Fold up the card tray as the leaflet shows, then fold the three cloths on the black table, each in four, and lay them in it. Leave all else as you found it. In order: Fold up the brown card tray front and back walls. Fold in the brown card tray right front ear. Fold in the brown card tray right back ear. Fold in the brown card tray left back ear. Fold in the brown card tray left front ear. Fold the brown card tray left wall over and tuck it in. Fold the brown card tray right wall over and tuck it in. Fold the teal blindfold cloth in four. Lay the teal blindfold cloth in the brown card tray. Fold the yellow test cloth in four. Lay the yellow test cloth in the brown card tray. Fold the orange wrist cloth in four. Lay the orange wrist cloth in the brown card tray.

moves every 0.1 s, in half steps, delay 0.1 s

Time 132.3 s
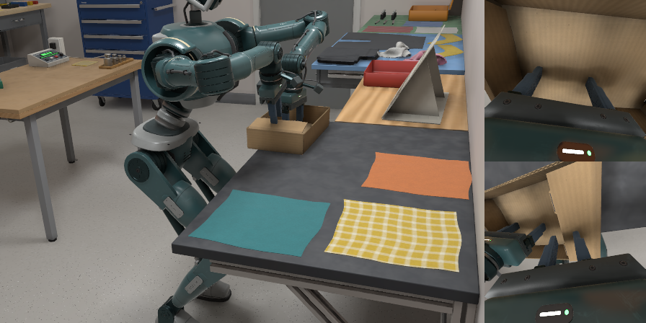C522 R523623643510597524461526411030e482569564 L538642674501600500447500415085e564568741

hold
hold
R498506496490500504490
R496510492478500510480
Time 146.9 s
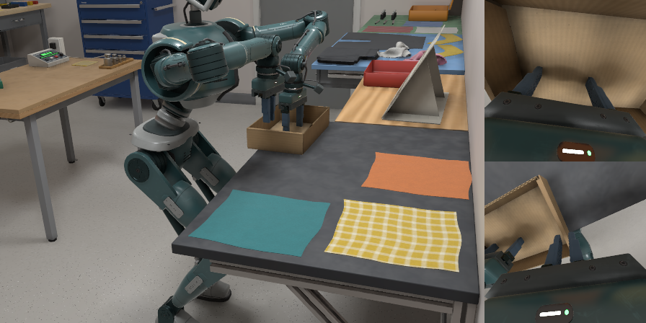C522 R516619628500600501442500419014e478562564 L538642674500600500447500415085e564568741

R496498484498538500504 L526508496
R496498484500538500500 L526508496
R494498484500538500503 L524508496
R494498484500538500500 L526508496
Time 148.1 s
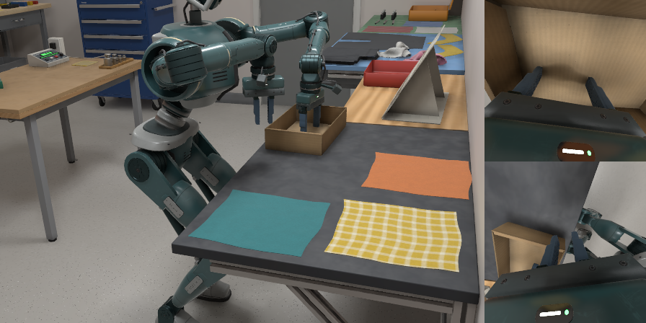C522 R512618618499600501401499489029e466562560 L552642671500600500447500415085e564568742

R494498484498538500500 L526510496
R496498484500536500500 L526510496
R496500484500536500505 L522508496
R496500484500538500500 L514504498
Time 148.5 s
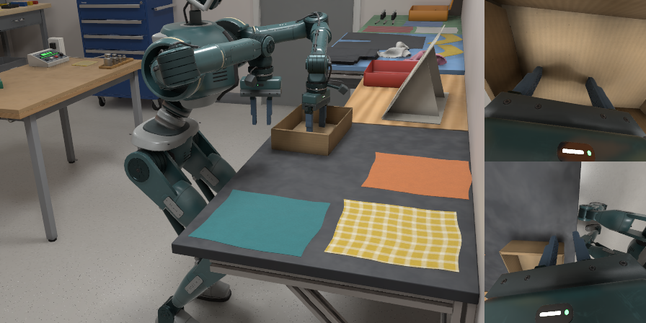C522 R510617615500600500401500517033e462563558 L556642670500600500447500415085e564569742

R496498484500536500500 L504498500
R496498490500522500500 L498498500
L498498500
hold
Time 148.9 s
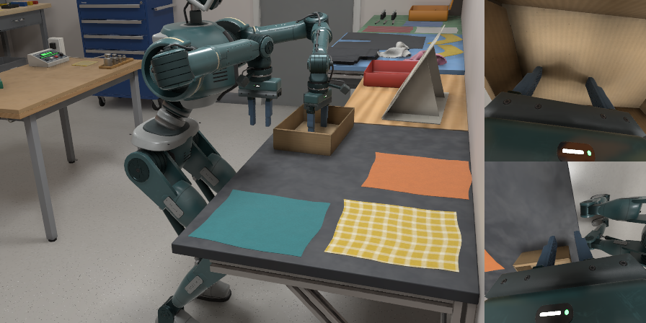C522 R509617612500600500407499537034e459563558 L557642670500600500447500415085e564569742

hold
L494480500500512500494
L490462498500524500487
L486452498500528500500e494470500
Re500494502 L486454498500528502494
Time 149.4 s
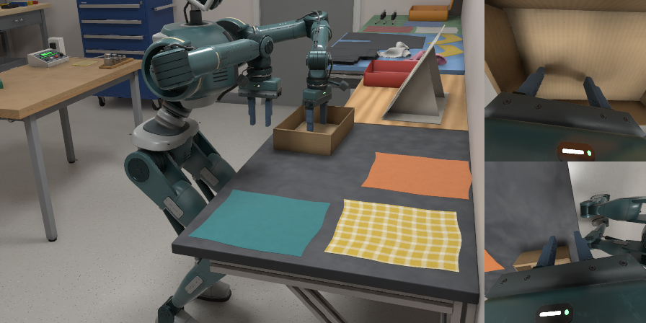C522 R509617613500600500407500537034e459563558 L556638670500600500440500420072e564567743

L488454498500530500500
L488454498500530500494
L486456498500528500500
L486458498502530500496
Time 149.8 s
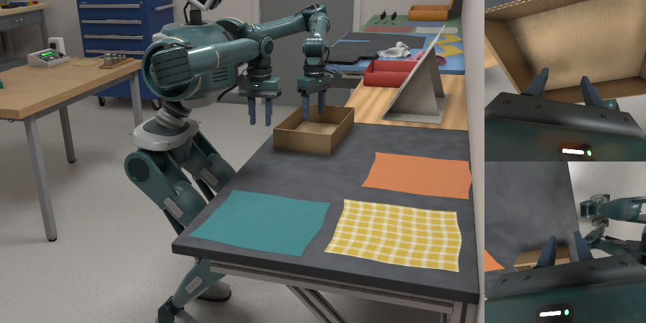C522 R509617613500600500407500536034e458563558 L553628669500600500424500434060e563562743

L480472496500532500500
L474484494500534500496
L470492496500536500500
L472494496500538500497
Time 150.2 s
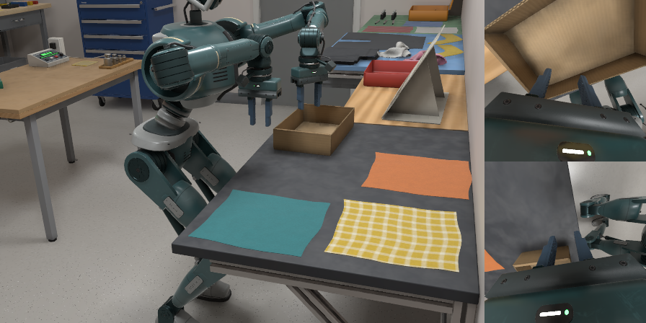C522 R509617613500600500407500536034e458563558 L549621668500600500411500454052e562560742

L472494494500538502500
L472494494500538502496
L470494494500538500500
L470494494500536500496e498492486
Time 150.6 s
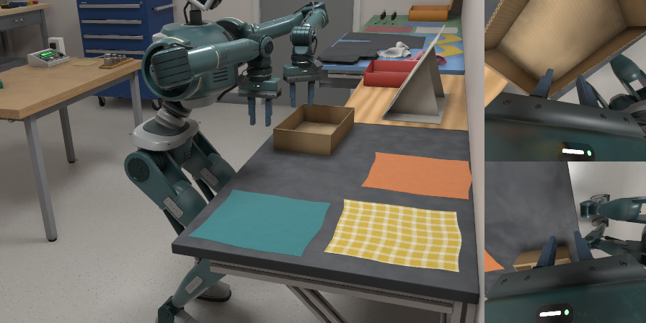C522 R509617613500600500407500536034e458563558 L543620667500600500402500480045e562560740

L470494496500536500500
L472494496500536500497
L472494494500536500500
L472494494500536500496
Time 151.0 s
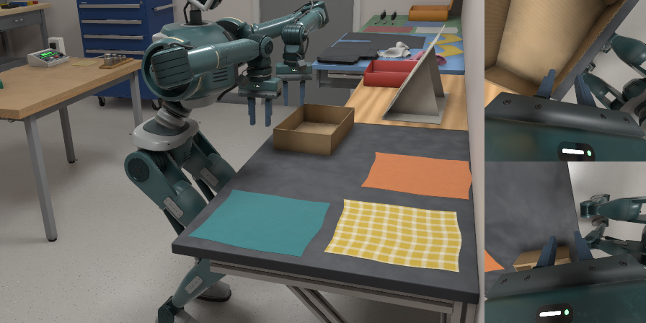C522 R509617613500600500407500537034e458563558 L537618666500600500400500507038e562559737

L472494494500538500500
L472494494500536500500
L482496496500522500500
hold
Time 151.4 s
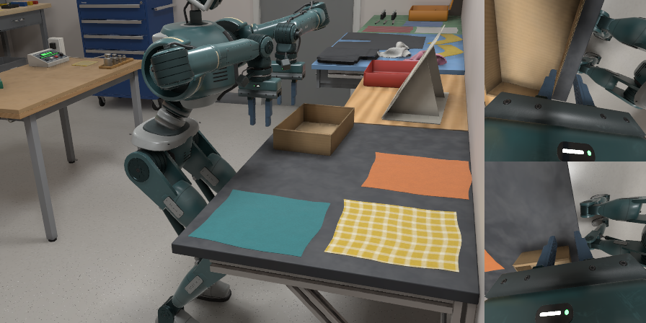C522 R509617613500600500407500537034e458563558 L531617665500600500406500534034e562559733

hold
L500500500
B500499500
B500496500
B500492500
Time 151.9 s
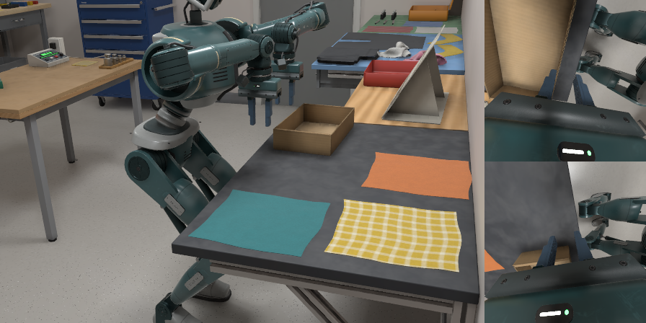C522 R509617612500600500407500536034e458563558 L530617665500600500407500536034e562559733

B500489500
L500500500 B501486500
B501483500
B501481500
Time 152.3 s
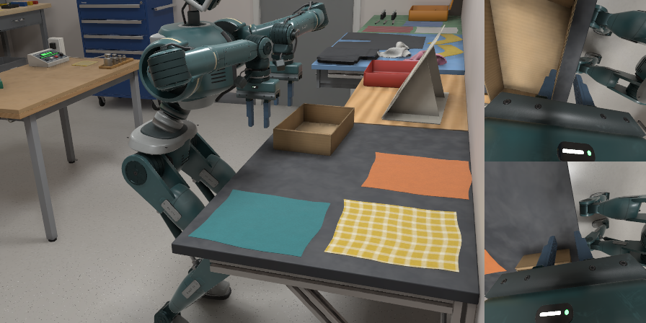C522 R508617609500600500407500536034e457563554 L528617661500600500407500536034e560559729

B500478500
B501475500
B501472500
B501471500
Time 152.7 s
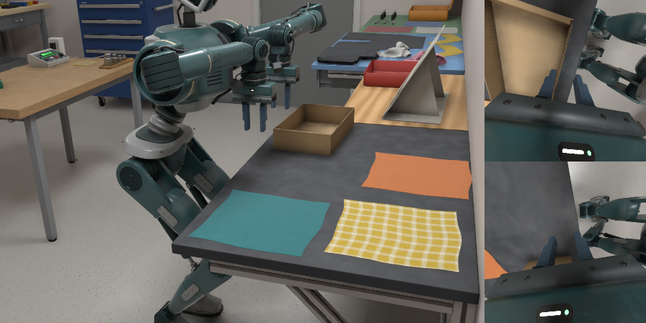C522 R505617600500600500407500536034e454563545 L525617652500600500407500536034e557559720

B501469500
B501467499
B501465499
B501464500
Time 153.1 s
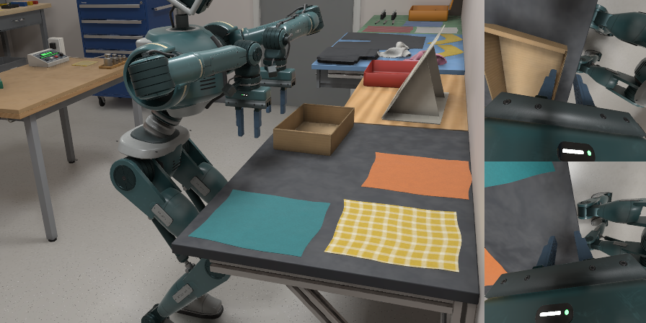C522 R500617587500600500407500537034e449563532 L521617640500600500407500536034e553559708

B501462500
B501461500
B502460500
B502459500
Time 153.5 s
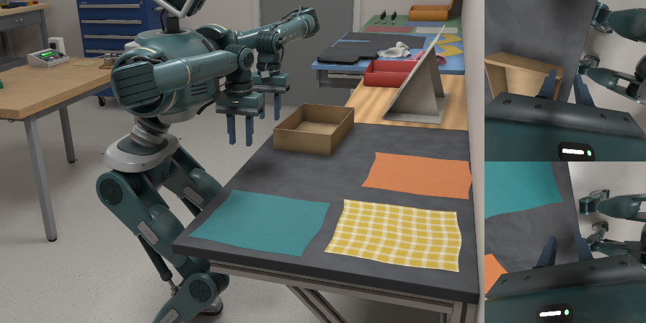C522 R495617572500600500407500537034e444563518 L516617625500600500407500536034e548559693

B501460499
B501460499
B501460500
B502460500
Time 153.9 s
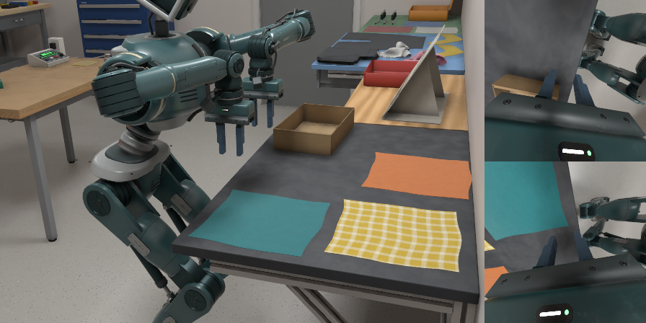C522 R489617556500600500407500537034e438563501 L510617608500600500407500537034e542559676

B501461500
B501462500
B501463500
B501464500
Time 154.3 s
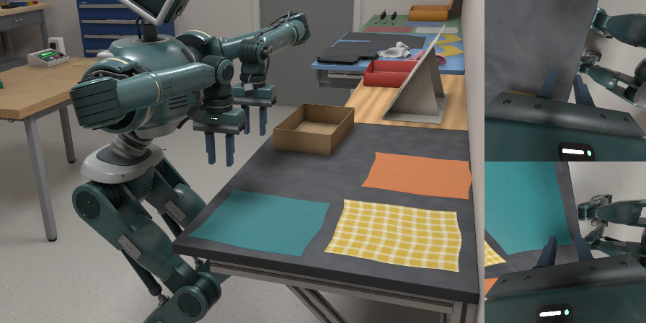C522 R484617540500600500407500537034e432563485 L504617593500600500407500537034e536559660

B501465500
B501467499
B501470499
B501472500
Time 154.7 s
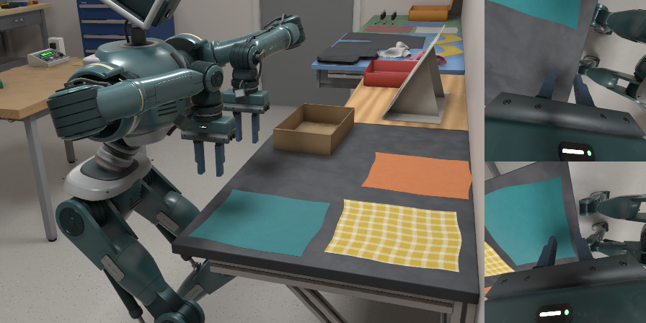C522 R478617526500600500407500537034e427563472 L499617579500600500407500537034e532559646

B501474500
B501476500
B501478500
B501481500
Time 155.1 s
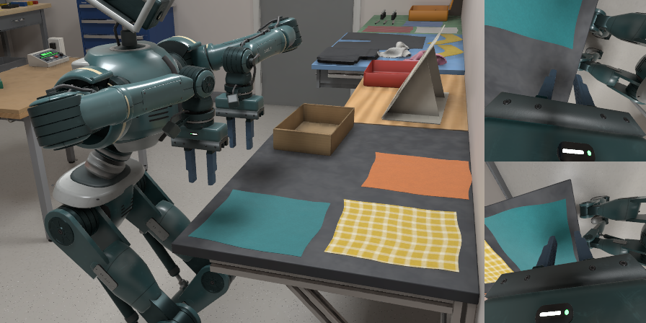C522 R475617516500600500407500537034e424563461 L495617568500600500407500537034e528559636

B501485500
B500488500
B500491500
B500494500
